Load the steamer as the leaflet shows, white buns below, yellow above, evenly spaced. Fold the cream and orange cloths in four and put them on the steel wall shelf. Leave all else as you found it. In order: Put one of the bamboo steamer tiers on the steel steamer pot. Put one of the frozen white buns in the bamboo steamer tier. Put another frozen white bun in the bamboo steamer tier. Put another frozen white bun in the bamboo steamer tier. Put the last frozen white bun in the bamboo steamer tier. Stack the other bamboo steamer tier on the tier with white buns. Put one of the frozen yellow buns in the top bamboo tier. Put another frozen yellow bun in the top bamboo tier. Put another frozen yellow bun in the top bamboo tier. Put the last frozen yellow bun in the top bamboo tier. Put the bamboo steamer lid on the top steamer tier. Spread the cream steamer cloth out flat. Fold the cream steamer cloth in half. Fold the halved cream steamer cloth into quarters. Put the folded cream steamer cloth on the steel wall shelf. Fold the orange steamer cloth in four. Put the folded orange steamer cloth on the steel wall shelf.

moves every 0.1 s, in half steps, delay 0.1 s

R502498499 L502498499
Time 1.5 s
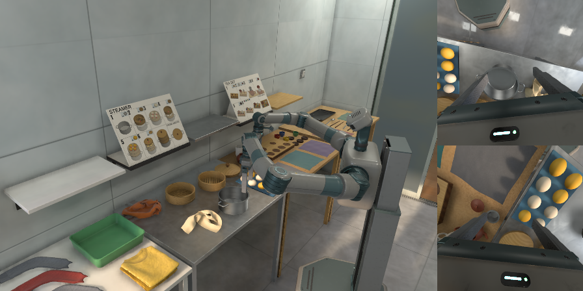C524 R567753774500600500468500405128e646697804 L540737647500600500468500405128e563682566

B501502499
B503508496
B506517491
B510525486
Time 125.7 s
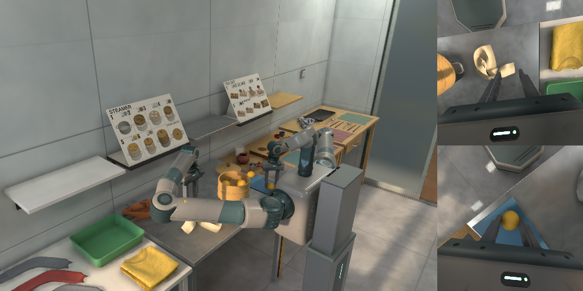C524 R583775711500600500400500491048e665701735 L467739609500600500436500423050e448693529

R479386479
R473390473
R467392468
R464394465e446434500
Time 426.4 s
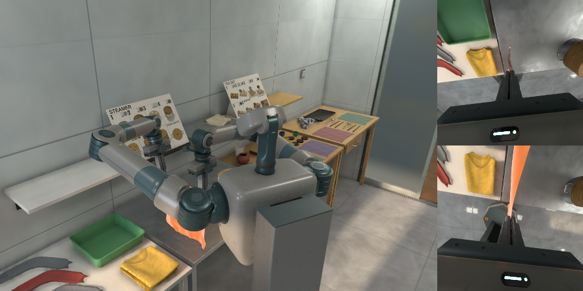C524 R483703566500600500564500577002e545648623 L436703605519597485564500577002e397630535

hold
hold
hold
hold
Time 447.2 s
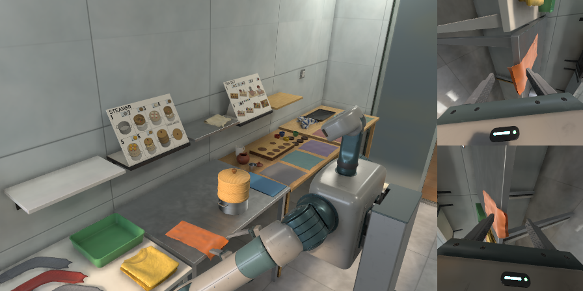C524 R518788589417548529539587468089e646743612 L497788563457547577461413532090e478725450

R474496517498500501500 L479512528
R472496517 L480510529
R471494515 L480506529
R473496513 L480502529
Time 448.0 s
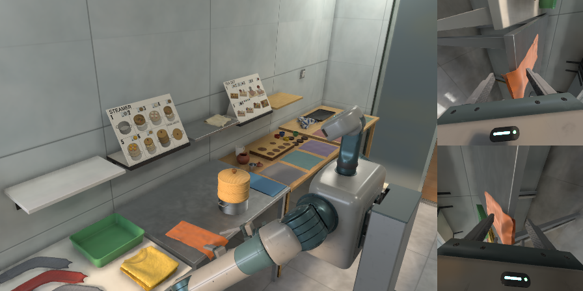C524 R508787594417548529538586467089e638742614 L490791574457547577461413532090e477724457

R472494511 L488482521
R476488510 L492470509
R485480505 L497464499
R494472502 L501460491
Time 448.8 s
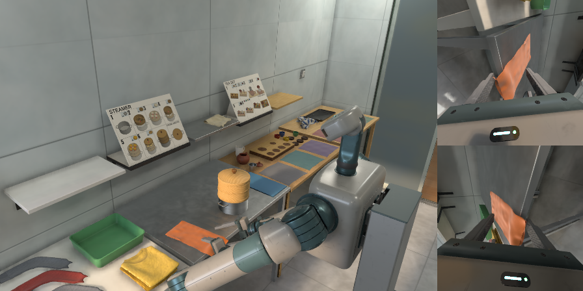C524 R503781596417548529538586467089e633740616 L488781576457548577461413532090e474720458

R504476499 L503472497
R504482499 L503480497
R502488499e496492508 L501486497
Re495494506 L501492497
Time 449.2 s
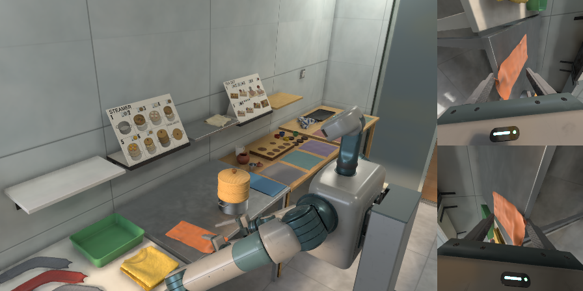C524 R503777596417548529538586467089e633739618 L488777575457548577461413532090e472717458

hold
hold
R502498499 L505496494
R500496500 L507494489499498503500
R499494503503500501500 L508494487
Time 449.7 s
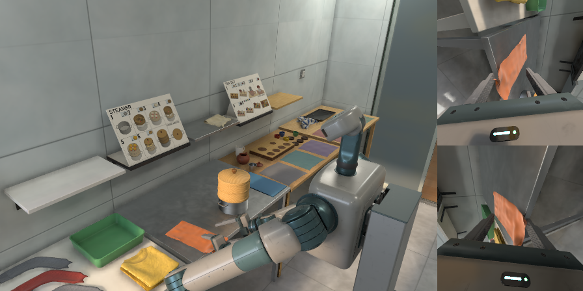C524 R503777596417548529538586467089e633738619 L488776575457548577461413532090e472717457

R499494503 L508492487
L505494490500500500500
R500496500
hold
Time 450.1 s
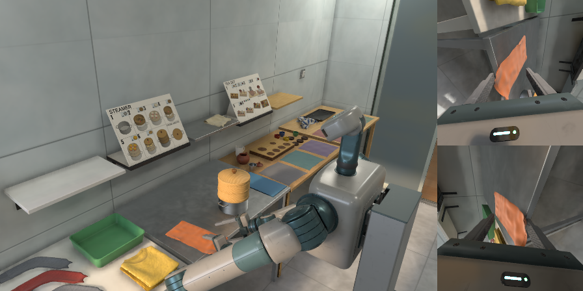C524 R503776597417547529538587468089e633738619 L489776573456548576462413532090e472717456

hold
hold
L499500504
L496504508
L495504510
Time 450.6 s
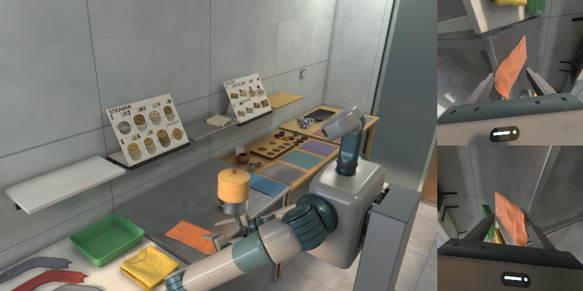C524 R503776597417547529538587468089e632738619 L489776573456548576462413532090e472717456

L495504510
L498502507
hold
hold
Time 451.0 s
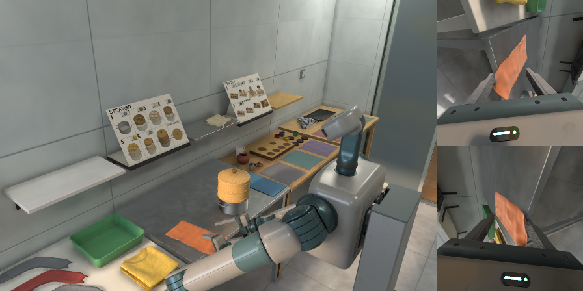C524 R503776597417547529538587468089e632738619 L488777575456548576462413532090e472718458

hold
R501498497500500500460 L502498499500500500460
R501498497500500500460 L502498499500500500460
R501498497500500500460 L502498499500500500460
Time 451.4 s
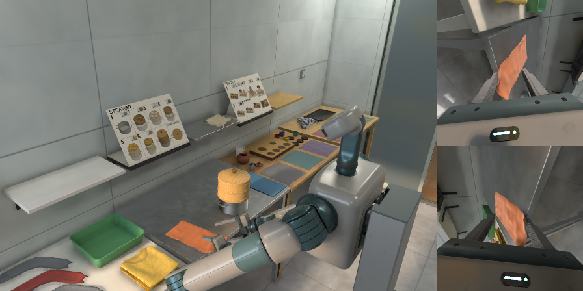C524 R503777596417548529538587468072e632738619 L488777575456548576462413532054e472718458

R500498500500500500460 L501498497500500500460
R502500499500500500460 L501498497500500500471
R502498499500500500482
hold
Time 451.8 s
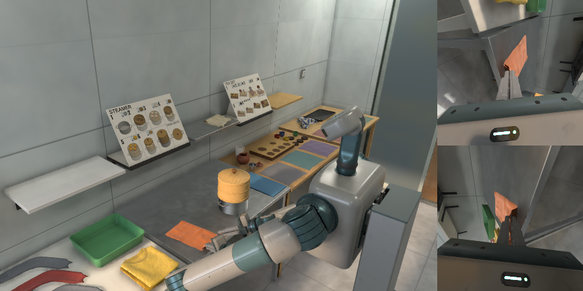C524 R503776597417547529538587468002e632738619 L488777575456548576462413532002e472718458

hold
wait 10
R495484504 L495482504502500499500
R490466507501500497500 L488466508501502497500
R481442514503500495500 L478442515503502495500e474456504
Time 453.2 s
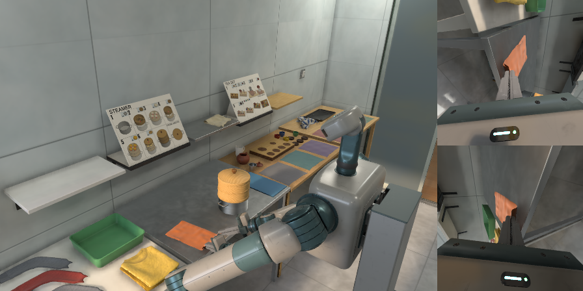C524 R502775597417547529538587468002e632738619 L488776575456548576461413532002e472717458

R476428518502500493500 L472428517503502495500e468444504
R473420521502502493500 L469418520503502495500
R471416522502502493500 L469416520503502495500
R471416522 L469414522502502493500
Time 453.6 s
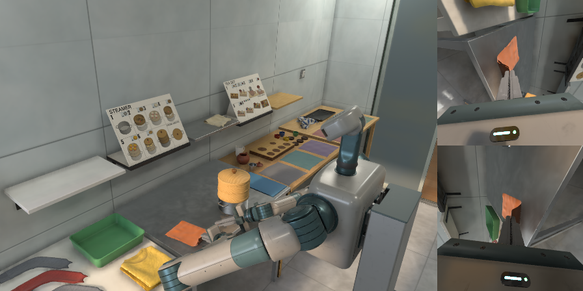C524 R497761601419550531542586469002e624731625 L482762579459548577459414531002e466707458

R471416522501502496500e449452531 L469414522503502495500
R471416522499502496500 L469414522501504496500
R471414522499504496500 L469416522499504496500e473430508
R471416522499504496500 L467416523499504496500e474424510
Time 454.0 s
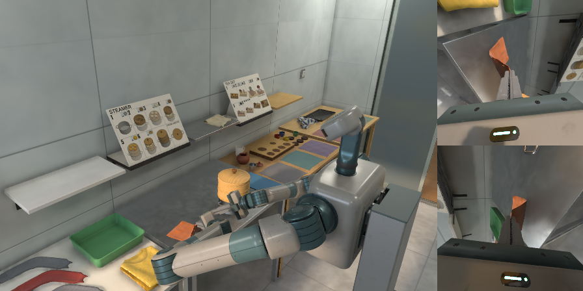C524 R492747605421552532543584468002e616723630 L476747583462549578457415531002e461696458

R471416522499504496500 L467416523499504496500
R472416524 L468416525
R471416522497504497500 L470416524497504499500
R473416521 L470414524497504497500
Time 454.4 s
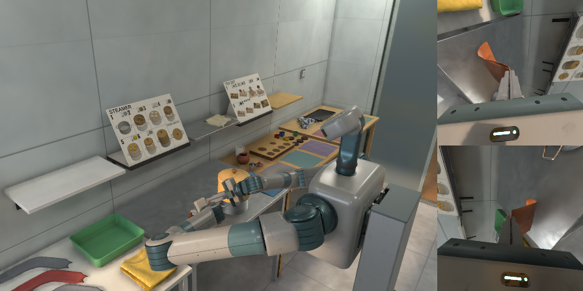C524 R487734609422554533544583467002e609717632 L471735587464550579456416533002e458686459

R473414521497504499500 L471414522
R475414520499502498500 L473414521497502497500e488426510
R477412520499502498500 L475414520e491426511
R478412517499502496500 L477412520497502499500e492424509
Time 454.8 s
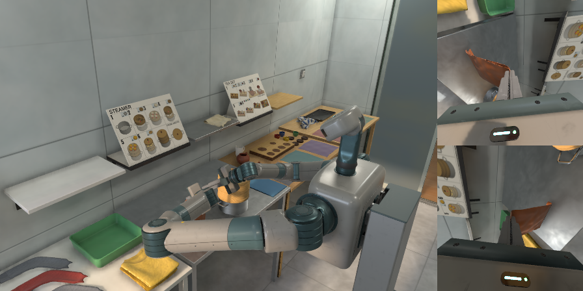C524 R482718613424556533545582465002e600705635 L465718592466552578455418535002e456670461

R478412517497502497500 L477412520497502497500e495424512
R480410515497502497500 L480410517e497428509
R482410516 L480410517499502496500
R483408514497500499500 L482408516499502496500
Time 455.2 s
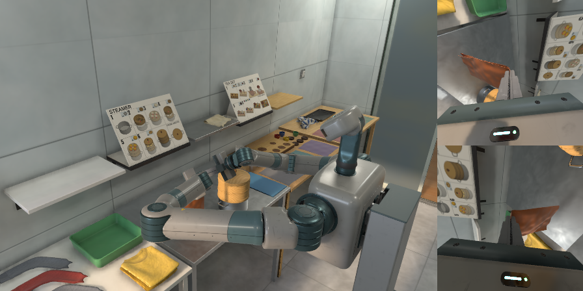C524 R478704616425558533546581463002e595698637 L461705595468554578454419537002e455660462

R485412513497500497500 L483410514
R485410513497502497500 L483408514497500497500
R485410513 L485408513e509432514
R485410513497502497500 L483408514497500497500e511430513
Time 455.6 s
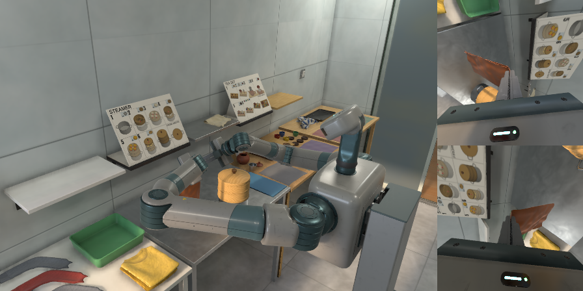C524 R475689618427559533547579462002e589687638 L458689597469555578453420538002e455649463

R485410513 L485410513
R485408513 L486408515497502497500
R485410513499500498500 L486410515
R487416512499500498500 L485416513
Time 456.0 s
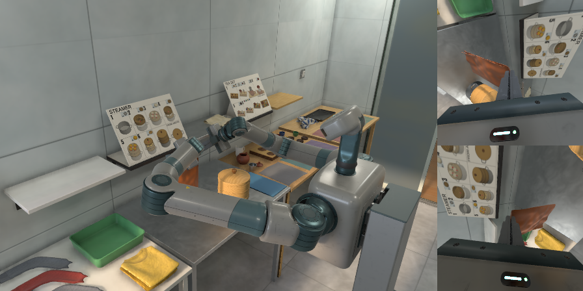C524 R472673621428561532548578460002e584676638 L454674600471557577452422540002e457637464

R489426512497500497500 L488426510497500499500
R492440509 L490440507
R494454506 L494452506499500498500
R497472503 L497472503
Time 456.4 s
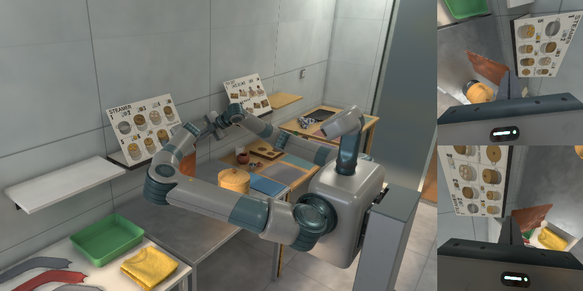C524 R469661623429563531550577459002e580666636 L452661602472558576451423541002e459630466

hold
hold
hold
L504498499
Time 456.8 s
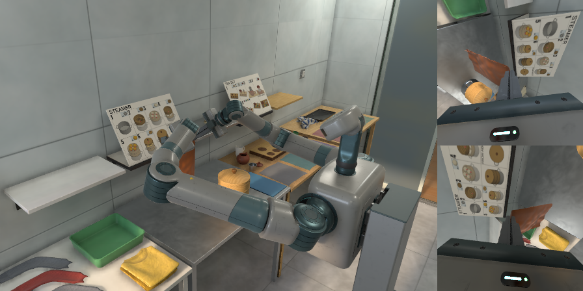C524 R469659623429563531550577459002e579664636 L451659602472558576451423541002e460628467

hold
hold
R504498501
hold
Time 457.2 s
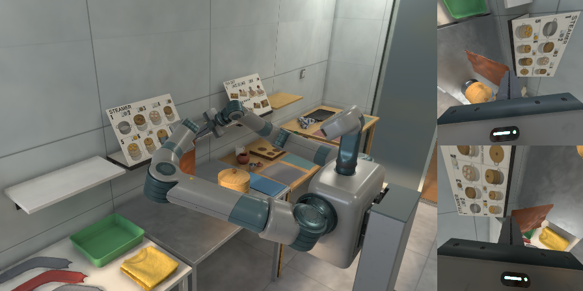C524 R469659623429563531550577459002e579664636 L451659602472558576451423541002e460628467

hold
hold
R504496499
R504490499 L504492499e502490506
R504480499e497480499 L504480499e502478506
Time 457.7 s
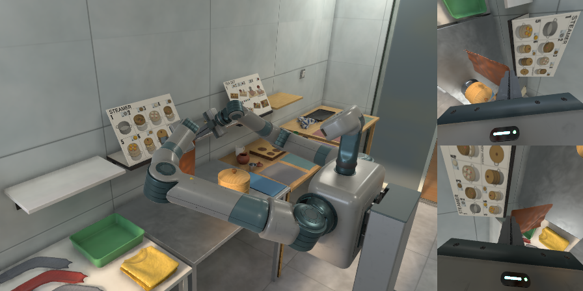C524 R469659624429563531550577459002e579664636 L451659602472558576451423541002e460628467

R504464499e497464499 L504462499e502464506
R504450499e497452499 L504448499e502456506
R504440499e495446497 L504440499e502450508
R504442499e495448497 L504442499e501452508
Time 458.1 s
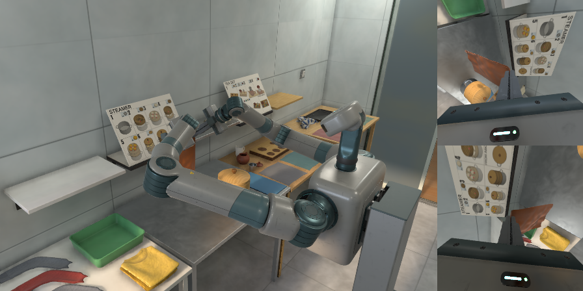C524 R469653624429563532549577459002e579656636 L451653603472558576451423541002e460620467

R503444497e495448497 L502442499e500452506
R502446499e497448497 L502446499e500452506
R502446499e497450497 L502446499e500452506
R502446499e497450497 L504448499e500452506
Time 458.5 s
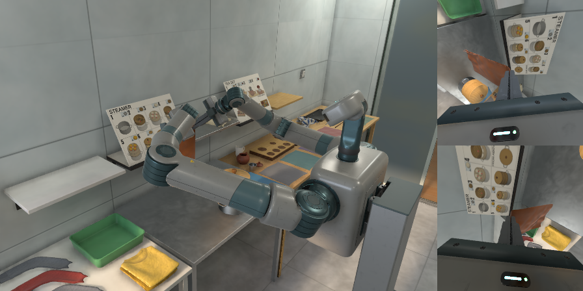C524 R469644623429563532550577459002e579649636 L451644603472558576451423541002e460613467

R504448499e497450499 L504448499e500454506
R504452499e497454499 L504452499e500456506
R504452499e497454499 L504450499e500458506
R504454499e497456497 L504452499e500458506
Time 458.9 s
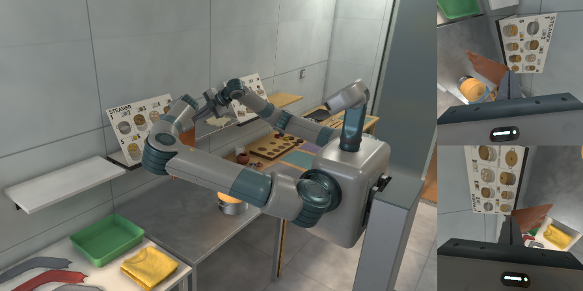C524 R469635624429563532550577459002e579640636 L451635603472558576451423541002e460605467

R504452499e497456497 L504452499e500458506
R504452499e497456497 L504454499e500458506
R504456499e497460497 L504458499e498460507
R504468499e499466498 L503468497e497466505
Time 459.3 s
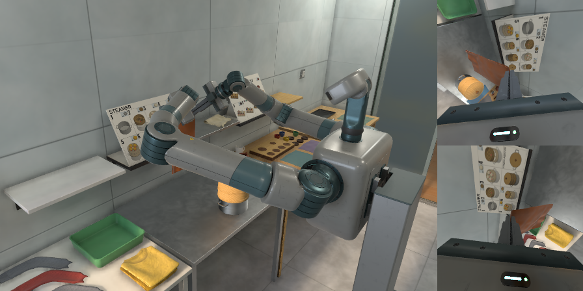C524 R469627624429563531550577459002e579632636 L452627603472558576451423541002e460596467

L501482497
R502494499
hold
hold
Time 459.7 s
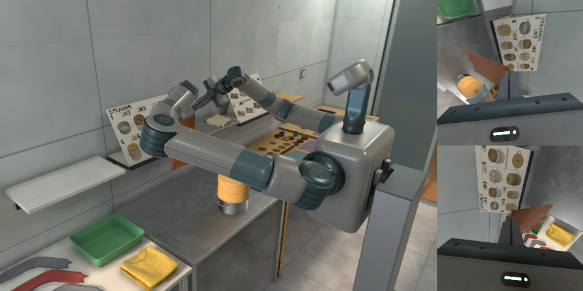C524 R469624624429563532550577459002e579628636 L451624602472558576451423541002e460592467

hold
hold
L506496498
hold
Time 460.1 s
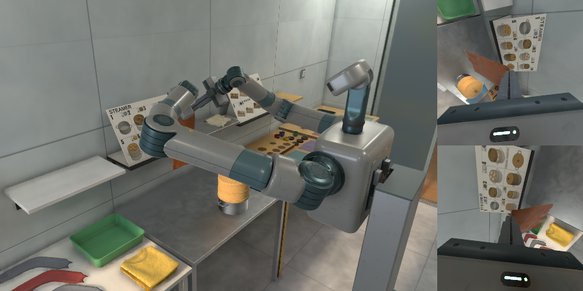C524 R469623624429563531550577459002e579628636 L451623602472558576451423541002e460592467

hold
hold
B502495500
B506488500
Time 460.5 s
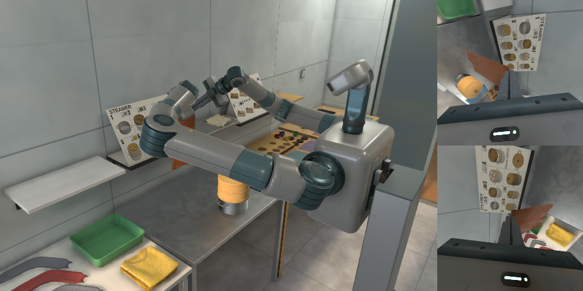C524 R469623624429563532550577459002e579628636 L451623603472558576451423541002e460592467

B510480500
B514473499
B518465499
R506500506 B521459500
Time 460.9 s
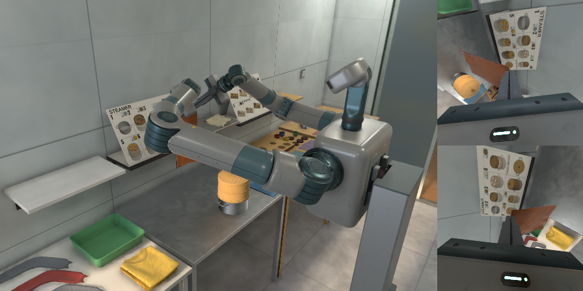C524 R471623634429563532550577460002e581628645 L454623613472558577451423541002e462592476

B523453500
B526449499
B528445499
B530441499
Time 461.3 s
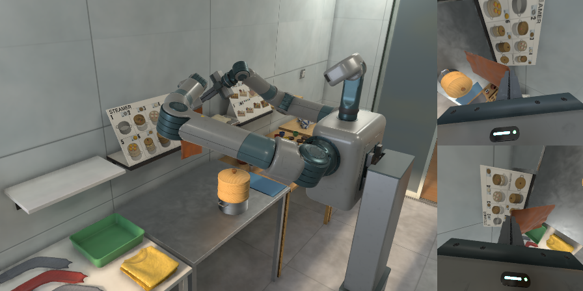C524 R477623657429563532549577459002e586628667 L459623636472558576451423541002e467592497

B531438499
B531437499
B531437499
B531438499
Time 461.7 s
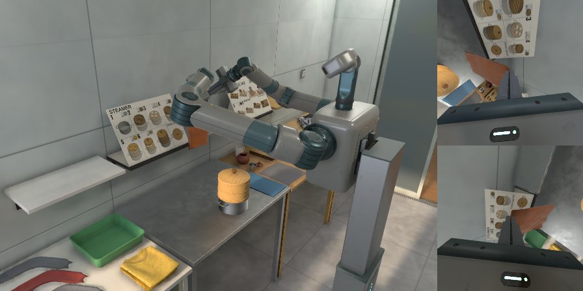C524 R485624691429563532549577459002e595628703 L467624670472558576451423541002e475592534

B531440499
B529443499
B527447499
B524452500
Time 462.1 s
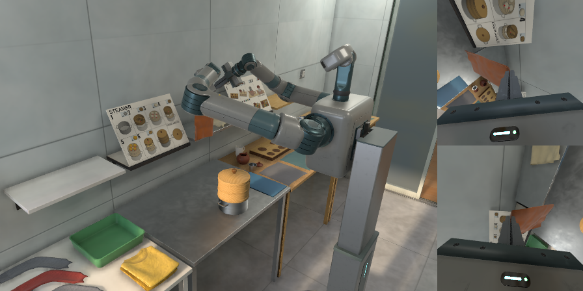C524 R491624716429563532549577459002e600628724 L473623695472558576451423541002e480592555

B522457500
B519463499
B515470499
B511477500
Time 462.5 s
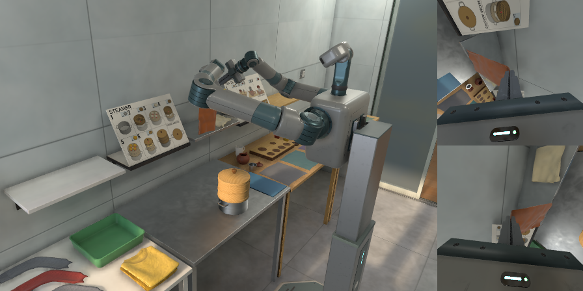C524 R496624737429563532549577459002e606628748 L478623717473558576451423541002e485592580

B508484500
B504492500
hold
hold
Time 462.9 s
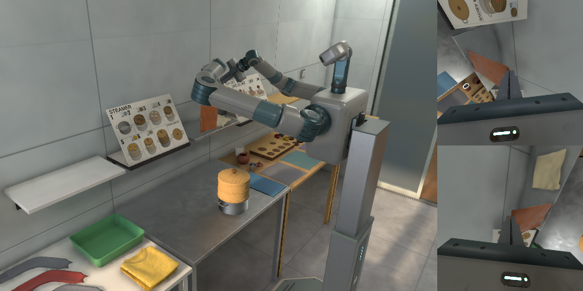C524 R497624742429563532549577459002e607628753 L480623721473558576451423541002e487592584

hold
hold
hold
hold
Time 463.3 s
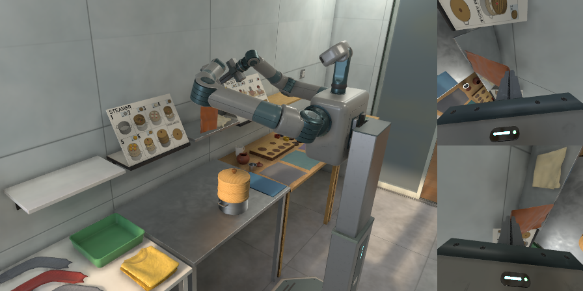C524 R497623740429563532549577459002e607628753 L479623720473558577451423541002e487592584

hold
hold
hold
hold
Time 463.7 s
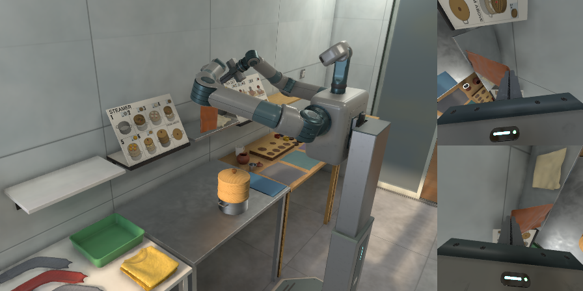C524 R497623741429563532549577459002e607628753 L479623720473558577451423541002e487592584

hold
hold
hold
hold
